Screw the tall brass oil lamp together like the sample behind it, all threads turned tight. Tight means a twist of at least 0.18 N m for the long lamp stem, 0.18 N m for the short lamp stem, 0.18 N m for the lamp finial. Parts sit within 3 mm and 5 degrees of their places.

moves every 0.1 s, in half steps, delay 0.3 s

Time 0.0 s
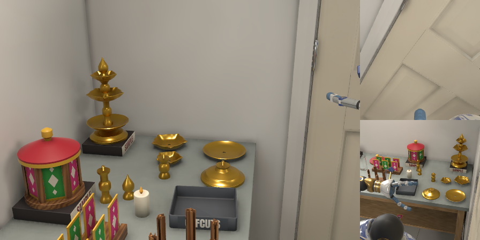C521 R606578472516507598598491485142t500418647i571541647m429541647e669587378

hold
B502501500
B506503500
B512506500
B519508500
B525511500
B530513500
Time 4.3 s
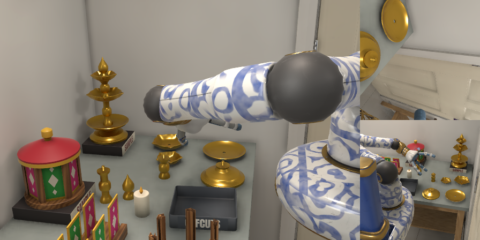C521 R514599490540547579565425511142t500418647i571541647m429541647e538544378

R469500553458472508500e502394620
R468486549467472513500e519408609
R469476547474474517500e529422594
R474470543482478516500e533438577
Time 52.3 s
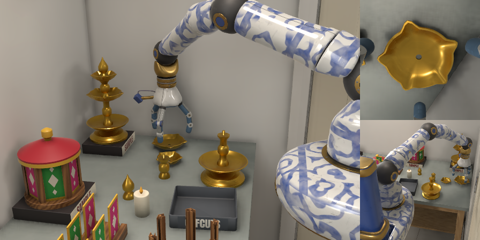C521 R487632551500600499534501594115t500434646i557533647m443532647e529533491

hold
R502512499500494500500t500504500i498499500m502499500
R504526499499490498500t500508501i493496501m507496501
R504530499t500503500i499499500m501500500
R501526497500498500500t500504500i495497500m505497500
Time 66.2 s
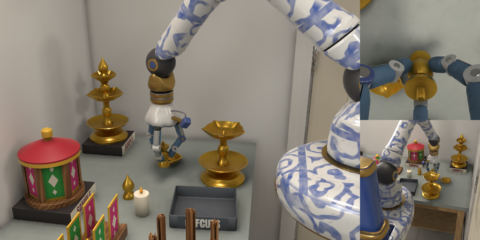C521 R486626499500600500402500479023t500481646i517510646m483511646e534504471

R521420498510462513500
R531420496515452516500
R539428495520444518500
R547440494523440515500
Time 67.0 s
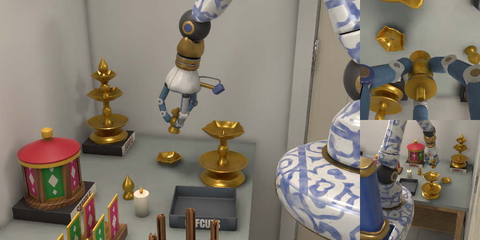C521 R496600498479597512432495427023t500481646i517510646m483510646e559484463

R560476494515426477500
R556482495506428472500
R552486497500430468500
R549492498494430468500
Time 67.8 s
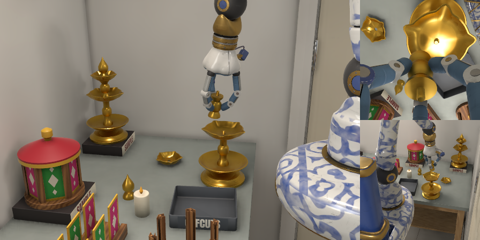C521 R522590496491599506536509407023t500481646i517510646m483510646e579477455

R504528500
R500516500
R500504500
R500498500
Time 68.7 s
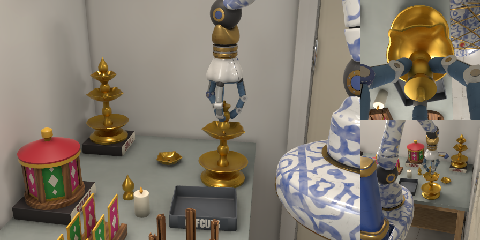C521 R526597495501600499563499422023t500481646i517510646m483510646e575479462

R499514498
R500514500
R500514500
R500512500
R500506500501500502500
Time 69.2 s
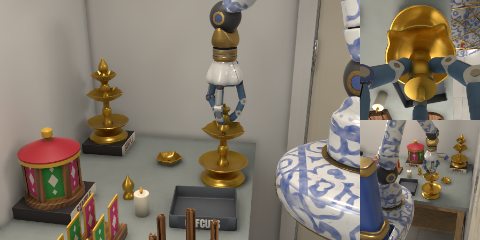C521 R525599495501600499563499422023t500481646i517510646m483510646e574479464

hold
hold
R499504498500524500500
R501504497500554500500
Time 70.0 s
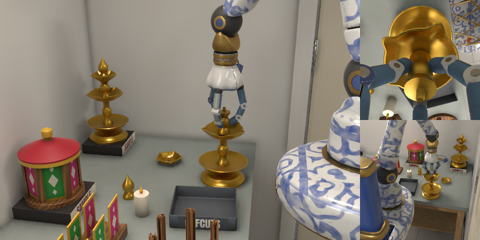C521 R526601495500600500546500411023t500481646i517510645m483510645e573480464

R501504497498614501500
R501504497500614500500
R501504497499614498500
R501504497498614501500
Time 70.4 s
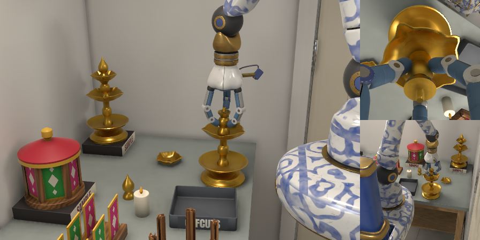C521 R526601495499600500478499402023t500481646i517510645m483510646e571480462

R501504497498614501500
R501502497498614501500
R501502497500614500500
R500502496500614500500
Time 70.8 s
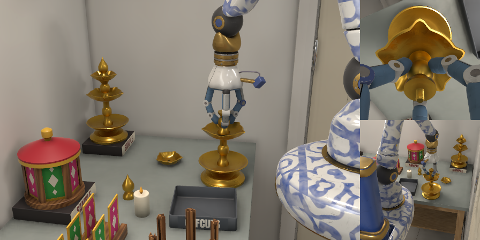C521 R526601495499600500407499463023t500481646i517510645m483510646e570479460

R500502496498614501500
R501502497498614501500t500522488i472483480
R499502498500614500500
R499502496500614500500
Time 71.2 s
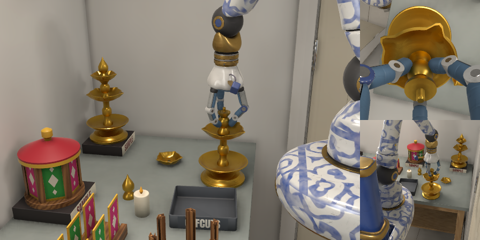C521 R526601495499600501407499537023t500481645i516510645m483510646e568480457

R499502498498614501500
R499502498499614503500e483504483
R499502498500614500500
R499502498500614500500
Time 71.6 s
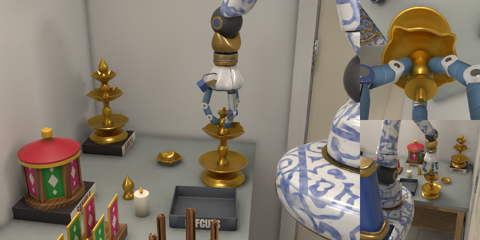C521 R526601495500600501479499598023t500481645i517510645m483510646e566480455

R499502498500614500500
R499502498500614500500
R499502498500614500500
R499502498500614500500
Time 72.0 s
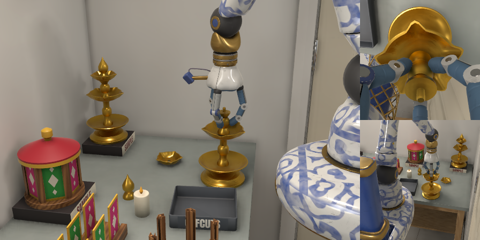C521 R526602495500600500561500579023t500481645i517510645m483510645e562480452

R499502498500614500500
R500502500500614500500
R500502500500614500500
R502502499500606500500
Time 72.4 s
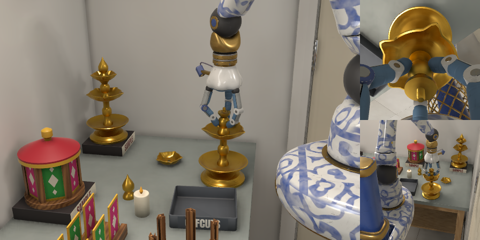C521 R526602495501600500599499516023t500481645i517510645m483510645e559482449

R499502498500566500500
R499502498500524500500i470485480
hold
hold
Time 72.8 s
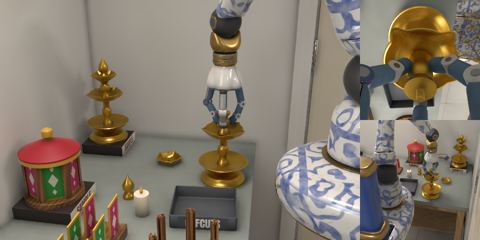C521 R526602495501600499577499436023t500481645i517510645m483510645e554483444

Rt500512495i484492492m515490492e493504494
R499502498500498500500t500499500i500499500m501500500
R499502498500492500500i501500500m499500500e491504493
R500502500500484500500t500499500i501500500m499501500e491504495
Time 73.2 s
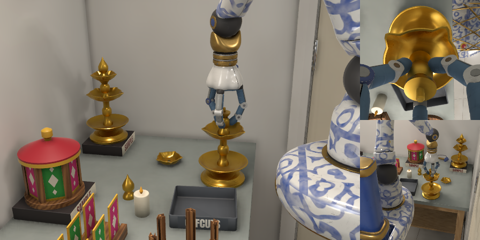C521 R526602495501600499563499422023t500481645i517510645m483510645e553484443

R500502500500464500500t500499500i501501500m499501500
R501500497500440500500t500498500i501501500m498501500
R502498499500414500500t500496499i502501499m497502499
R500496500500398500500t500497499
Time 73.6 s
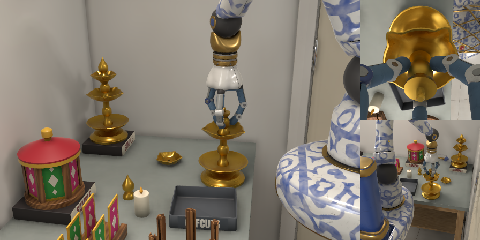C521 R526602495501600500568499426028t500479646i519511646m481511646e552484442

R500498500500390500500t500498500i502501500m498501500
R500498500500388500500t500498501i502501501m498501501
R500498500500388500500i502501501
R500500500500390500500
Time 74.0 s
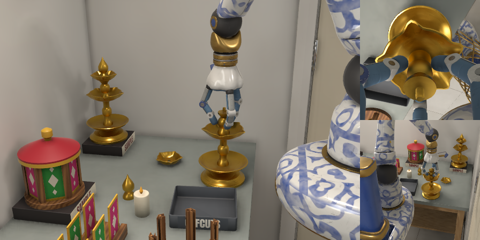C521 R526602495501600500598499479033t500475645i521512645m479513645e556482446

R500500500500390500500i501501500
R500500500500388500500
R500500500500390500500
R500498500500390500500t500499500
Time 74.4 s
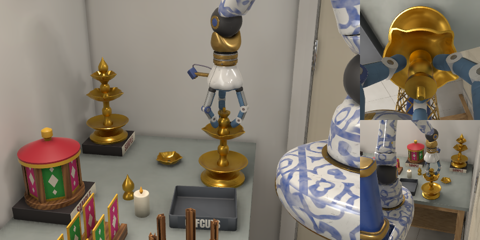C521 R526601495500600500580500560037t500473646i523513646m477513646e561481450

R500498500500388500500
R502500499499388498500
R500500500499390498500
R500500500500390500500
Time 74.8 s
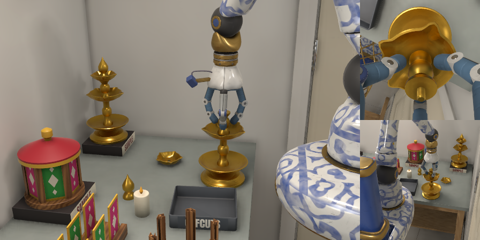C521 R526601495500600500506500600038t500473646i523514646m477513646e564480453

R500500500500388500500
R500500500500390500500
R500500500500388500500
R500500500500388500500
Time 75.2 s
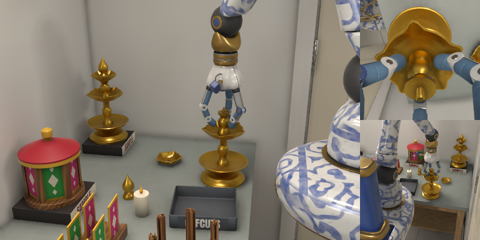C521 R526601495500600500428500570038t500472646i524514646m477513646e566480456

R500498500502390499500
R500498500502390499500
R500500500499388498500
R500500500499388498500
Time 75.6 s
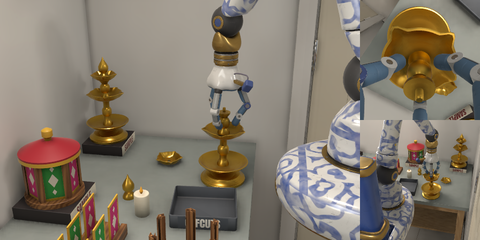C521 R526601495500600500400500491038t500472646i524514646m477513646e568480458

R500500500500388500500
R500500500500390500500
R500500500502388499500
R500500500500388500500
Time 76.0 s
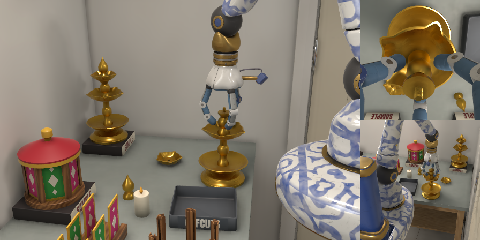C521 R526601495500600500433500426038t500472646i524514646m477513646e569480460

R502500499500390500500
R500500500500398500500
R500500500500436500500
R500500500500478500500
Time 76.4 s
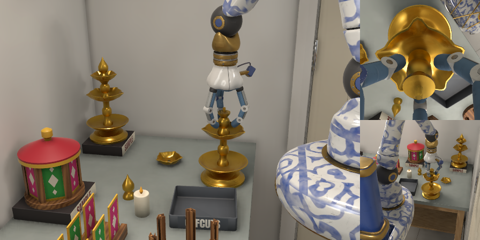C521 R526601495500600500523500403038t500472646i524514646m477513646e571480462

hold
hold
Rt500504500i496498500m503498500
R501498502
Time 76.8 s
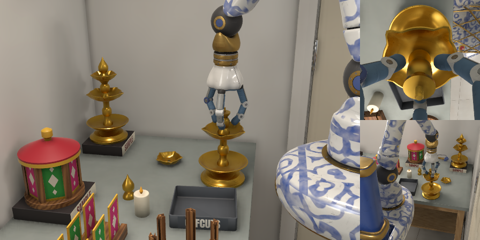C521 R526601495500600500567500426038t500472646i524514646m477513646e572480463

R501498502500502500500t500504500m503498500
R500500500500504500500t500504500i496498500m503498500
R500500500500508500500t500504500i496498500m503498500
R500500500500516500500t500499500i496498500m503498500
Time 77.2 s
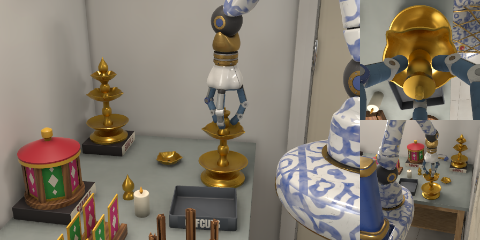C521 R526601495500600500567500426033t500475646i521512646m479512646e572480463

R500500500500536500500t500501500i500499500m499500500
R500500500500560500500t500510496i488493494m511494495
R500500500500586500500t500520491i477487486m522487487
R500500500500604500500t500525486i469484478m529483479
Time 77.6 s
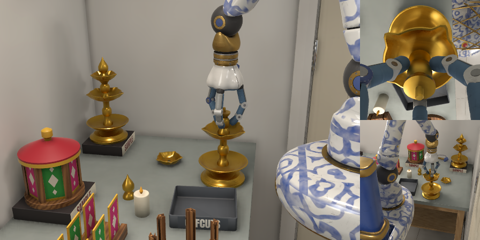C521 R526601495500600500561500421027t500478647i518511647m481511646e572480463

R500500500500610500500i470484479
R500500500500612500500t500523487m528483480
R500500500500612500500
R500500500500612500500
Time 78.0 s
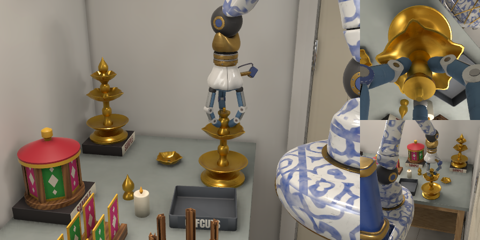C521 R526601495500600500493500400023t500480646i517509646m484510645e571480462

R500500500500612500500
R500498500501612502500
R500500500501614502500
R500500500498614501500
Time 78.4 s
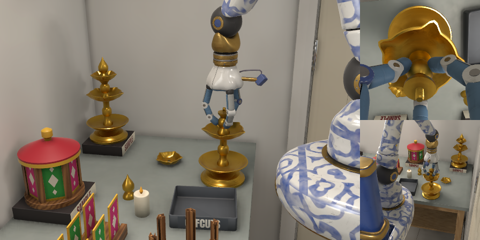C521 R526602495500600500427500432022t500481645i517509646m484510645e569480460

R500498500498612501500
R500500500500612500500
R499500498500612500500
R500500500500612500500
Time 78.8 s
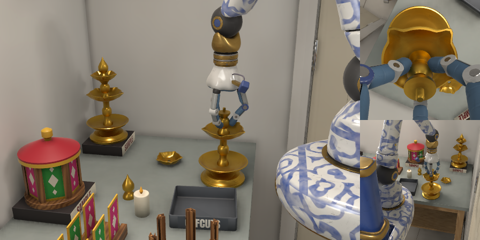C521 R526602495500600500403500523022t500481645i517509646m484510645e567480458

R500500500500612500500
R500500500500612500500
R500500500500612500500
R500500500500612500500
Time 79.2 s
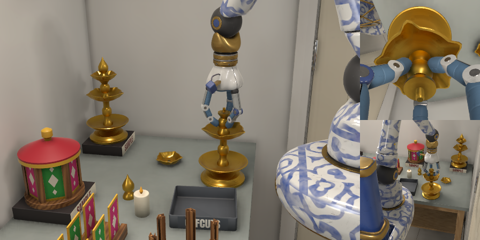C521 R526602495500600500454500589022t500481645i517509646m484510645e565480456

R499500498501614502500
R499500498501614502500
R500500500500612500500
R500500500500612500500
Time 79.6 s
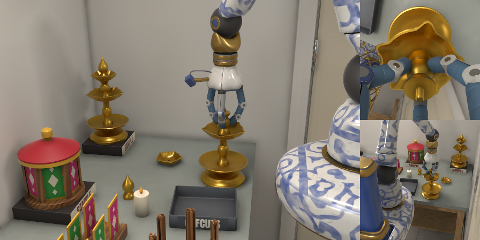C521 R526602495500600500538500593022t500481645i517509646m484510645e563480453

R500500500500612500500i470485479m527482480e480506478
R499500498500612500500
R499500498500612500500
R500500500500612500500
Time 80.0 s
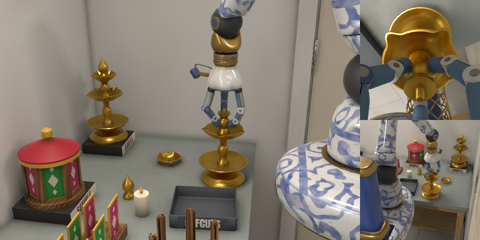C521 R526602495500600500595500531022t500481645i517509646m484510645e560481450

R500500500500612500500
R499500498500604500500e472514468
R499500498500564500500
R499498498500522500500
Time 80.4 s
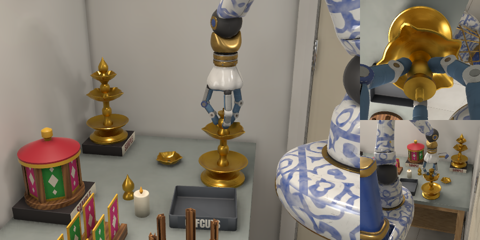C521 R526602495500600500585499448022t500481645i517509646m484510645e555483445

hold
hold
R500500500500498500500t500517492i476489486m521486487e494502496
R500500500500496500500t500506497i491496496m508495496e492504490
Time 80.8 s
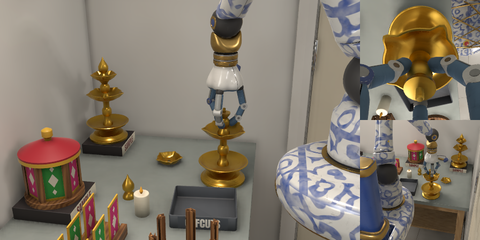C521 R526602495500600500558499418022t500481645i517509646m484510645e551485441

R499498498500492500500t500499500i501500500m500501500e494502491
R499500498500484500500t500499500i501500500m499501500e499500496
R500500500500462500500t500499500i501501500m499501500
R500500500500438500500t500498500i501501500m498501500
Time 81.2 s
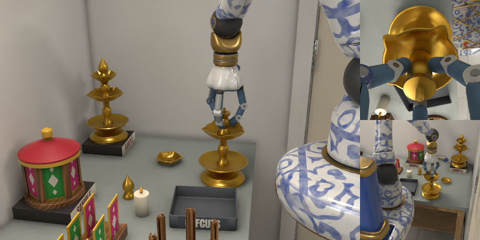C521 R526602495500600500559499420024t500480646i517510646m483510646e550486440

R500500500500414500500t500497500i503501500m497502500
R500498500500398500500t500497499i503501499
R501498502500390500500t500499500
R501498502500388500500t500499500i502501500m498501500
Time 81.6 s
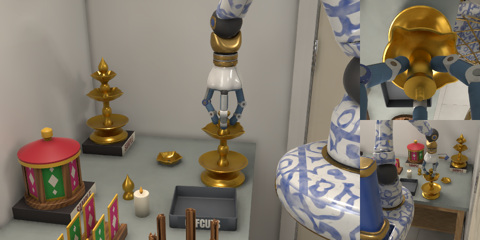C521 R526602495500600500584499446030t500477646i520512647m481511646e552485441

R500498500500388500500t500499501i502501501
R500500500500388500500t500498501m498501501
R502500499500388500500
R500500500500388500500
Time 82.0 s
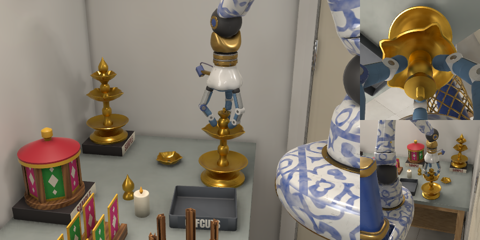C521 R526602495500600500596500528035t500475646i522513646m478513646e557482447

R500500500500388500500
R500500500500388500500
R500498500500388500500
R500498500500386500500
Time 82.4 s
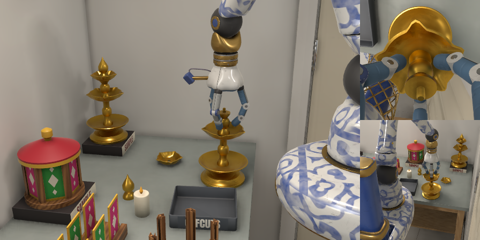C521 R526602495500600500541500591038t500473647i523513647m477514647e561481451

R500500500500388500500
R500500500499388498500
R500500500499388498500
R500500500500388500500
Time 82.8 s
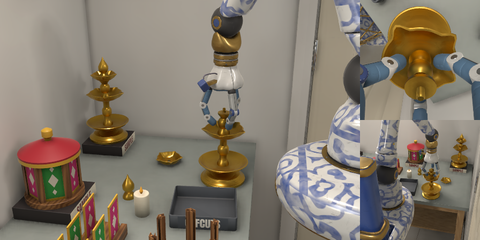C521 R526602495500600500457500590038t500473647i523513647m477514647e564480454

R500500500500388500500
R500498500500388500500
R500498500500388500500
R500500500500388500500
